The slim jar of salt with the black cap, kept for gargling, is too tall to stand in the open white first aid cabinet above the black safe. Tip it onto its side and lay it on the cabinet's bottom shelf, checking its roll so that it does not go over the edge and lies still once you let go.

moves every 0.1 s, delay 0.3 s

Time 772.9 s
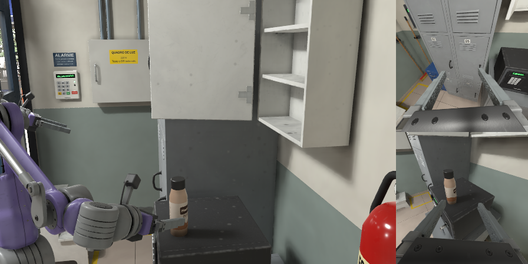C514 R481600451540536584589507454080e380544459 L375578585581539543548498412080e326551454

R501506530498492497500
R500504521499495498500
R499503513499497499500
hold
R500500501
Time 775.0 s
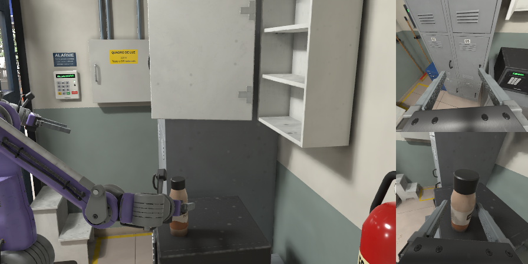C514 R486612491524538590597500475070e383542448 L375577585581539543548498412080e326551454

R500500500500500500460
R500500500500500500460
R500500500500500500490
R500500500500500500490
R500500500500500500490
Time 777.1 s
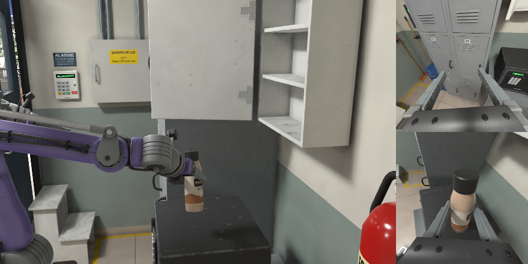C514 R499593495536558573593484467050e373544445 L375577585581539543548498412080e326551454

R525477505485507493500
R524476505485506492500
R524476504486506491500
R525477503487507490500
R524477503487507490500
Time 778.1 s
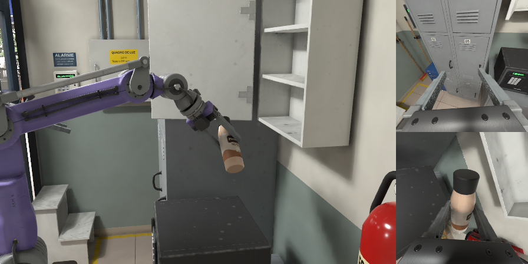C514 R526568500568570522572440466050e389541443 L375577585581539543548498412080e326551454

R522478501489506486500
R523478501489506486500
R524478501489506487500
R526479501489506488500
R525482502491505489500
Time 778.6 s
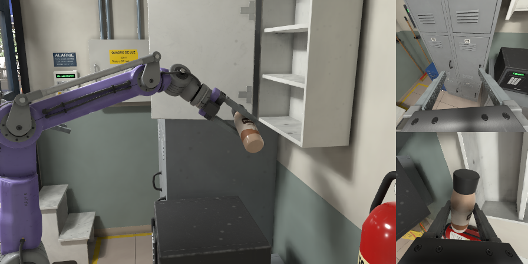C514 R538556501584554500552419474050e398542447 L375577585581539543548498412080e326551454

R523486502493504491500
R517491502496502495500
R510496501
R504498500499500499500
hold
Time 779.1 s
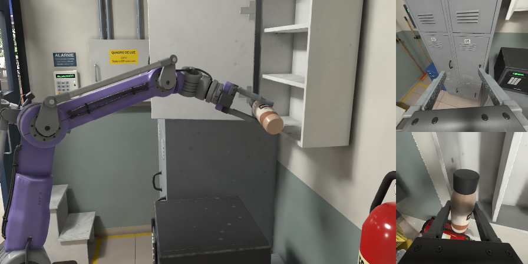C514 R551548502592536485534407484050e409544454 L375577585581539543548498412080e326551454

hold
hold
hold
R506500501
R514501502
R525502504
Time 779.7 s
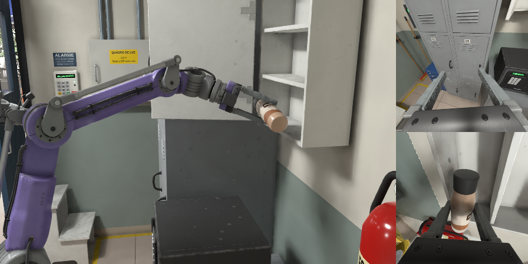C514 R554547502592534484532407485050e411544456 L375577585581539543548498412080e326551454

R535503505
R540503506
R540502507499501499500
R536502506
R530502505
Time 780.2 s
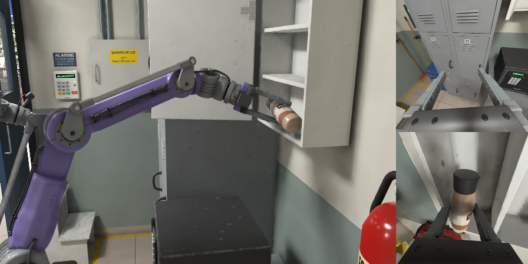C514 R566548504592535484533407485050e421548461 L375577585581539543548498412080e326551454

R522502503
R515503502
R508502502
R504502501500499500510
R501500500500500500508
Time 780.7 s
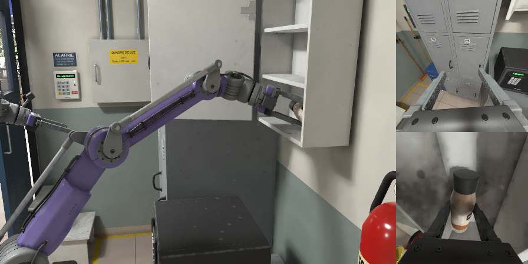C514 R583550507592534483532406485050e441562470 L375577585581539543548498412080e326551454

R500500500
hold
R499499500
R494500499500500503500
R489500499499500505500
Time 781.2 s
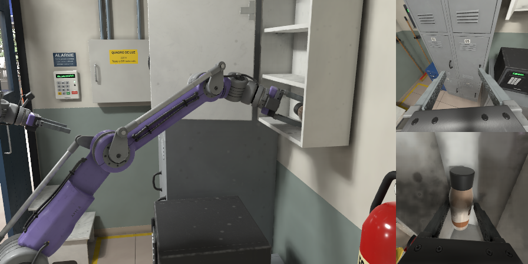C514 R585551507592534483532406486059e444565471 L375578585581539543548498412080e326551454

R488500499499499505500
R489500498
R491499498500500501500
R492499499
R493500499
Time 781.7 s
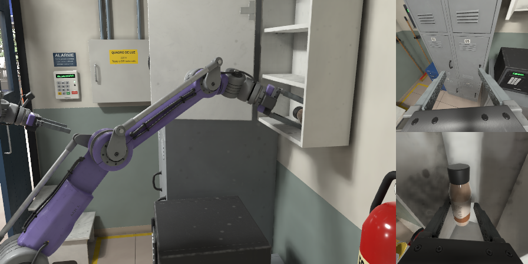C514 R581551507590540483538408487059e443564471 L375578585581539543548498412080e326551454

R493501498
R492501498
R493500499
R496499500
R499500500
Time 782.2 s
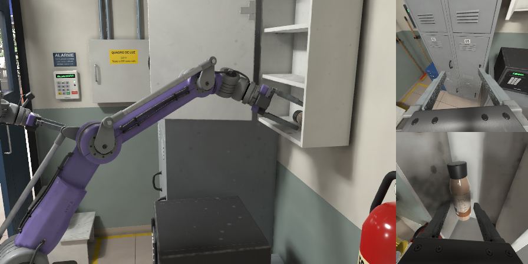C514 R577551506590540483538408487058e437558468 L375578585581539543548498412080e326551454

hold
hold
R493499499
R485498498
R471496496500500502500
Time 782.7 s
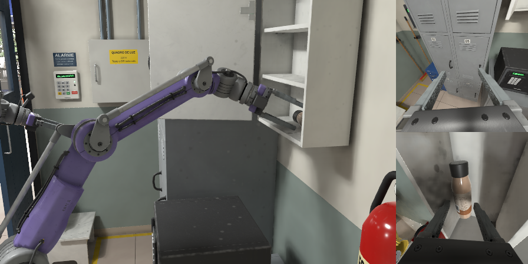C514 R575551506590540483538408487058e435556467 L375577585581539543548498412080e326551454

R459496494500500503522
R451497492499500505500
R448498491499500508500
R448500492499501511500
R452502492498501512500
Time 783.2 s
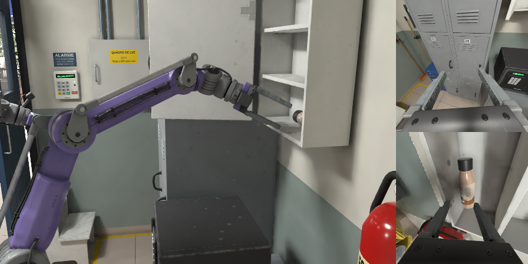C514 R561550503589542483541410487058e423549462 L375577585581539543548498412080e326551454

R464503494498500510500
R477502497499500508500
R489501499
hold
R500501500
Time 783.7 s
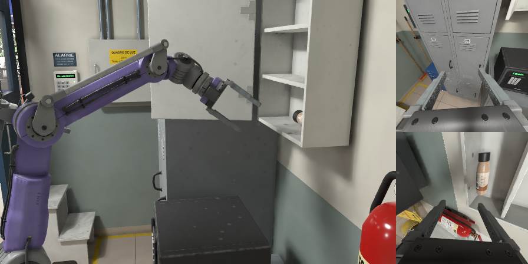C514 R538550499581556481555417489080e407543454 L375577585581539543548498412080e326551454

hold
hold
hold
hold
hold
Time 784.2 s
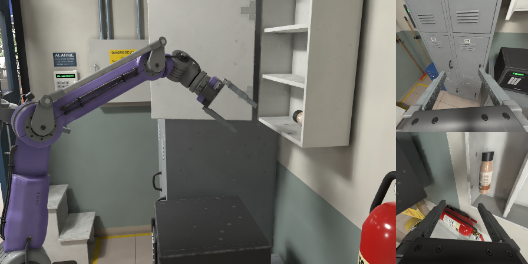C514 R535551499579559481558419489080e407543453 L375577585581539543548498412080e326551454

hold
hold
hold
hold
hold
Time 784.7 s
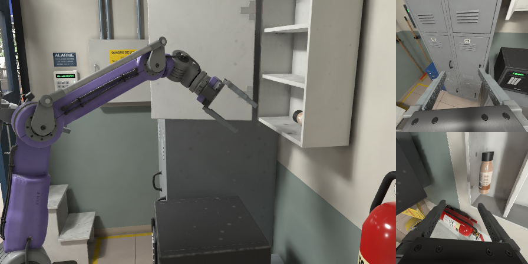C514 R535551499579559481558419489080e407543453 L375577585581539543548498412080e326551454

done
